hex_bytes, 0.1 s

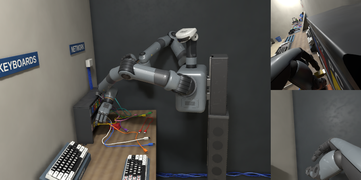R -103 235 1796, -85 31 42, 13 -66 74, 9, tips 26 28 124, 25 65 125, 6 44 75, -13 40 67. L -262 564 1418, -35 93 -5, 1 6 100, 13, tips 26 -25 123, 25 -67 125, 6 -43 75, -13 -40 67. Base. Camera 674, -1 25 97, 100 5 0

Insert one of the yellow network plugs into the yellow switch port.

800800800800800800E71800800800800800800800800800800800800800800800800800800E7F7EC7FE807800800800800800800800800800800800800
